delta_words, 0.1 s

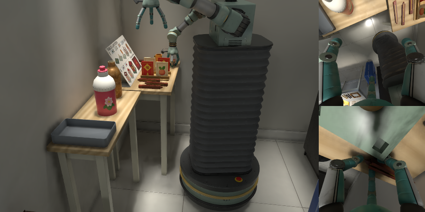R 99 707 2171, 0 100 0, 15 0 99, 37, tips 0 -31 147, 21 12 149, -21 12 149. L -45 262 1468, 0 100 0, -2 0 100, 142, tips 0 82 147, 71 -41 147, -71 -41 147. Base. Camera 1465, -1 45 89, 100 2 0

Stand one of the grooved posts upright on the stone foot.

R right 0 close 6t500500500i496498500m505497500 L right 0 B500500500
